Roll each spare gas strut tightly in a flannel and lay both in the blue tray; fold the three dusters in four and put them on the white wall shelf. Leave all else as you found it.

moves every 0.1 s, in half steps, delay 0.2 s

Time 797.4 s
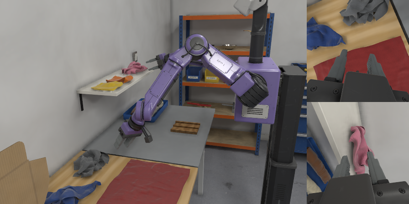C519 R488583676412531535471405512040e611587690 L460639509449583524570524568045e542536524

R475524541501508504500
R472526544501510504500
R474526544501510504500
R473522542501510504500
R471516536
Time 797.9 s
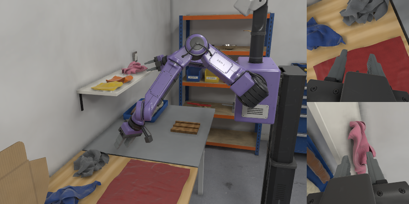C519 R485586682413530539473405512037e609588689 L460639509449583524570524568045e542536524

R467510529501504502497
R463506524
R463504522e473508487
R463504522
R467506521500500500482
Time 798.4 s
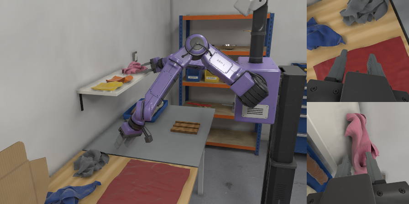C519 R478590689414528543475404513034e605589687 L460639509449583524570524568045e542536524

R477510513
R487512506
R496510501
hold
hold
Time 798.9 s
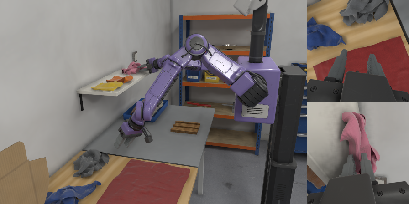C519 R472591693414528543475404513016e600590685 L460639509449583524570523568045e542536524

R500500500500500500495
hold
hold
hold
hold
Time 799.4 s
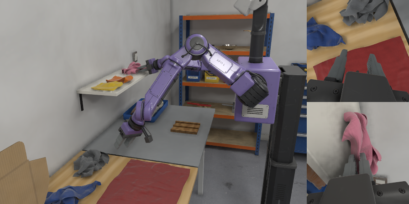C519 R471592693414528543475404513011e600590685 L460639509449583524570523568045e542536524

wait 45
R502500499500500500497
hold
hold
hold
R500498500500500500495
hold
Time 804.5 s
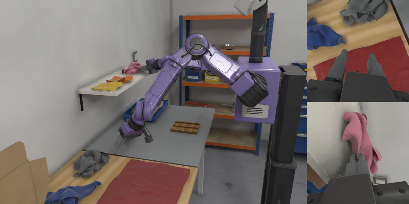C519 R472592693414528543475404513005e600590685 L460639509449583524570523568045e542536524

hold
R500500500
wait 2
R504480499499498496500
R508458498498498492500
R511438497495496491500
R513434494495496489500e496472501
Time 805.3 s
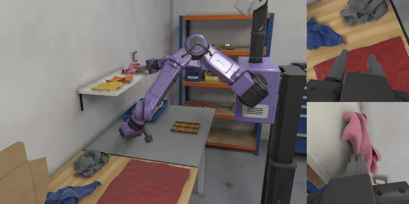C519 R472592693414529543475404513003e600590685 L460639509449583524570523568045e542536524

R517434493495496489500e494476500
R520438492495496489500
R528442487494496487500
R535446483493496483500
R542446479492496481500
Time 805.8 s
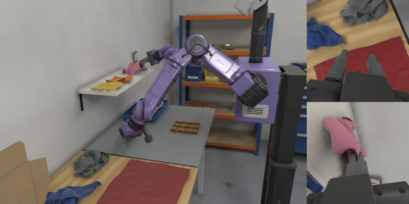C519 R475578692416536540468407516003e599584685 L460639509449583524570523568045e542536524

R547448475492496481500
R549450475492496481500
R548452473492494481500
R549458468492494481500e504478501
R549466462492494481500e502478499
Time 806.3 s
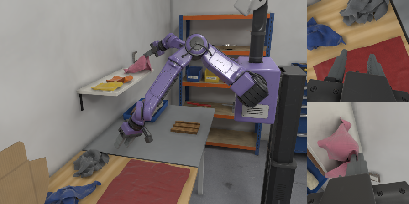C519 R483567688420548535456412519003e601577686 L460639509449583524570523568045e542536524

R550480451490496480500e499480498
R549492441487494479500e499482498
R550506430484494476500e497482497
R548516423484492476500e499486498
R548522418484492474500e497486497
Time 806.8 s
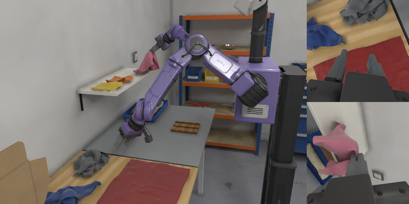C519 R494561679426560528444420523003e602573686 L460639509449583524570523568045e542536524

R548524417484492476500
R550524416482492476500
R550526416484492476500
R547526415484492474500
R545526415484494474500e487484491
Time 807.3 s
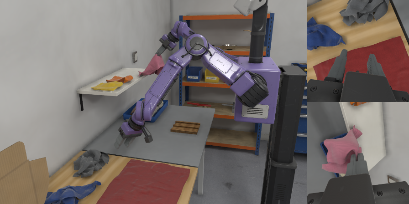C519 R504565663436575517430434528003e601570686 L460639509449583524570523568045e542536524

R540526417485494477500
R534526419486496481500
R528528420488496483500
R526530419489498485500
R524530420489498485500e477494486
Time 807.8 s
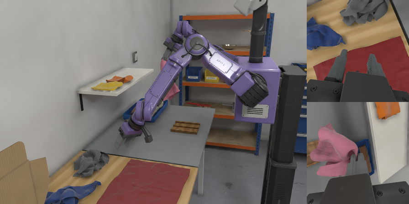C519 R513570645448585505419449530003e600566684 L460639509449583524570523568045e542536524

R522528420489498485500e474496485
R522530422489496485500e474498485
R522528422490496486500e474494483
R524528422488496487500e474496483
R524528420487498485500e473494481
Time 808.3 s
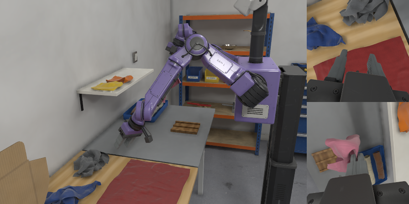C519 R518576628458591498414461532003e595564681 L460639509449583524570524568045e542536524

R524530420489498485500e471496480
R521528425490498486500e470498478
R515518447493498490500
R508510472
hold
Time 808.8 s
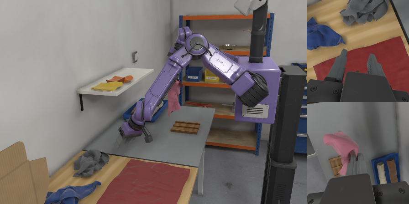C519 R523582612467594490410472533003e589563677 L460639509449583524570524568045e542535524

hold
hold
hold
hold
hold
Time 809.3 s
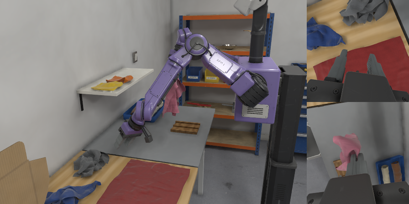C519 R524584608470595488409475534003e588563676 L460639509449583524570524568045e542536524

L500500494498502501500
L499498484496504501500
L498494465492506502500
L498492444487510506500e495492468
L497490421481514508500e494490454
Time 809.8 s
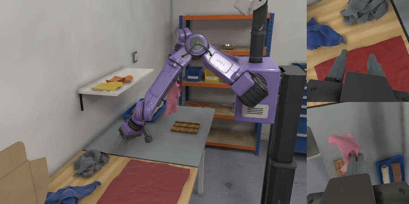C519 R524584608470595488409475534003e588563676 L460639508449583523570524567045e542536524

L500490398478518509500e492488440
L507492377473522508500e493488429
L516496361469526507500e494488418
L527514377468532504500e496492411
L525540473480534498500e496500432
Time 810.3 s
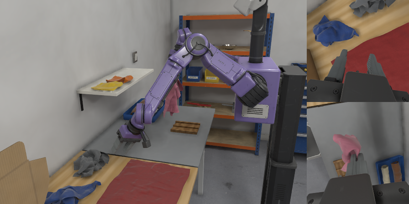C519 R524584608470595488409475534003e588563676 L460637492447583518575536555045e540534514

L519558597502530491500e493506471
L514562698517526488500e492510507
L524554752526522484500e491510526
L541542778530522482500e493512531
L563528790532524480500e495510531
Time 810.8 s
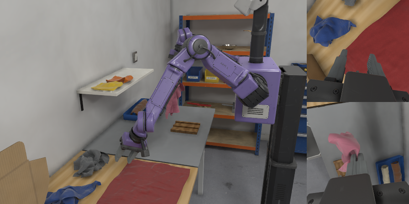C519 R524583607470595488409475533003e588563676 L464645492453585522586539534045e539534503

L587514795533526479500e495512533
L608498795534528481500e494512529
L605488765528536496500e489518518
L579490700515544514500e480528498
L545496628502548529500e475534480
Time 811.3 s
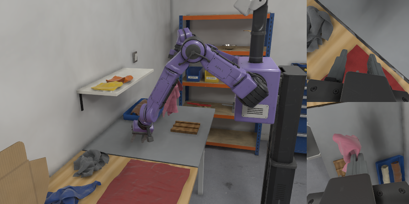C519 R524584608470595488409475533003e588563676 L477651552470583547595520525045e538536510

L523502577496548535500e474538468
L514502552492546536500e475538466
L517504543489544533500e474540464
L524504539489540524500e473546454
L538504528492528502500e472560429
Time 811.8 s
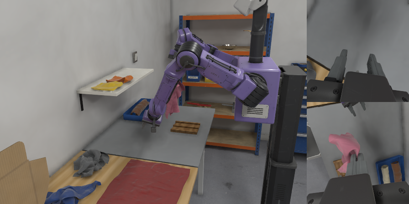C519 R524584608470595488409475534003e588563676 L488650581474577559593536494045e533543507

L548502508497512478500
L559492488504500457500
L563476473509500447500
L560458465515504445500
L555444460520510448500
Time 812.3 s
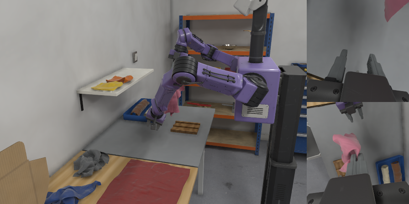C519 R524584608470595488409475534003e588563676 L496651586485580559591534477045e528555492

L547432456526514455500
L538424453531516464500
L529420450533516471500
L522422449533516477500e541542427
L517428451530514482500e536538441
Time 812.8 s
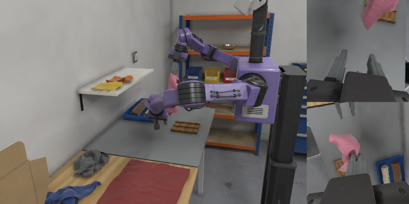C519 R524584608470595488409475534003e588563676 L506640578516570569596504473045e532571469

L511438455528512487500
L509448460522510491500
L505460469517508495500
L504472480511504497500
L503484489
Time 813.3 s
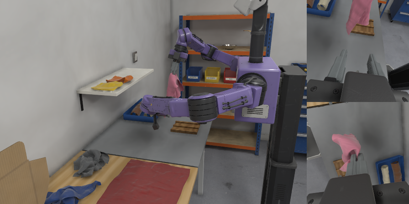C519 R524584608470595488409475534003e588563676 L510625567531552580594499465045e539577456

hold
hold
hold
hold
hold
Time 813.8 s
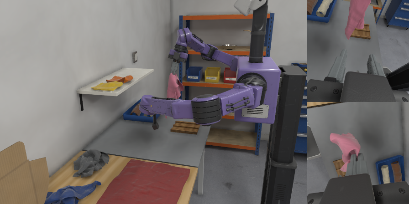C519 R524584608470595488409475534003e588563676 L510621565533547582593500463045e542578454

hold
hold
hold
hold
hold
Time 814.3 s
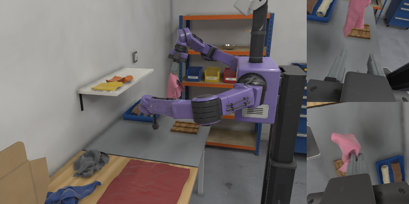C519 R524584608470595488409475534003e588563676 L510621565533547582593500463045e542578454

hold
hold
hold
hold
hold
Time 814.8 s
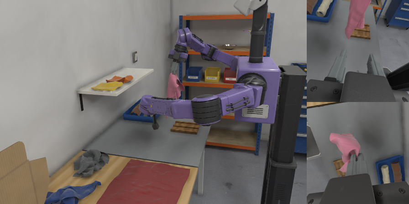C519 R524584608470595488409475534003e588563676 L510621565533547582593500463045e542578454

hold
hold
hold
hold
hold
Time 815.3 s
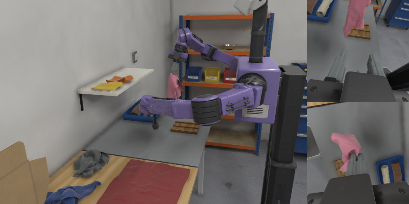C519 R524584608470595488409475534003e588563676 L510621565533547582593500463045e542578454

hold
hold
hold
hold
hold
